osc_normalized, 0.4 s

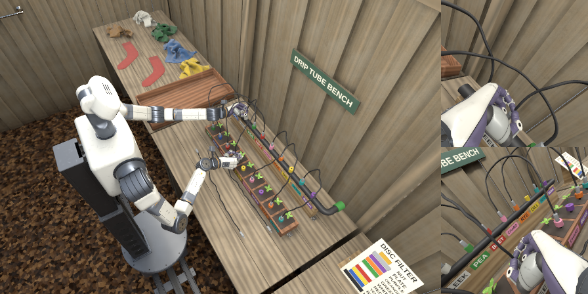R 605 -67 926, 78 51 -35, 55 -83 0, 0, tips 20 38 104, 20 50 105, 7 45 63, -10 43 56, -22 42 51. L 780 95 1005, 69 -64 -35, -68 -74 2, 0, tips 20 -38 104, 20 -50 105, 7 -45 62, -10 -43 56, -22 -41 51. Base. Camera 77 -832 2204, 29 53 -80, 87 -49 -1

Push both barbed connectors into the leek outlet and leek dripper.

[-0.050, 0.029, 0.191, 0.000, 0.000, 0.000, 0.97, -0.030, -0.210, 0.134, -0.047, 0.227, 0.135, -0.006, -0.003, 0.063, 0.003, -0.010, 0.037, 0.002, -0.007, 0.027, -0.041, 0.016, 0.259, 0.000, 0.000, 0.000, 0.54, -0.040, 0.313, 0.165, -0.070, -0.336, 0.171, 0.000, 0.013, 0.065, 0.001, 0.010, 0.038, 0.003, 0.013, 0.045, 0.000, 0.000, 0.000]
